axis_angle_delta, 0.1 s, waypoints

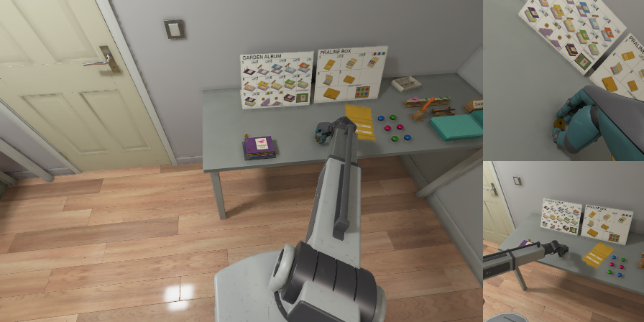R 701 -322 16, 0 -1 -100, 100 -2 0, 19, tips 15 29 122, 24 64 123, 6 64 123, -9 31 78, -19 32 70. Base. Camera 25 161 864, 57 -7 -82, -12 -99 0

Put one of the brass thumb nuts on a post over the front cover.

position: 0.0 0.0 0.0; rotation: 0.62 -0.78 0.02 0.7; gripper: 1.5; thumb: 0.0 0.2 0.0; index: 0.0 -0.3 -0.1; middle: 0.0 -0.3 0.0; ring: 0.0 0.0 -0.1; little: 0.1 0.0 0.0
base: 0.0 0.0 0.0
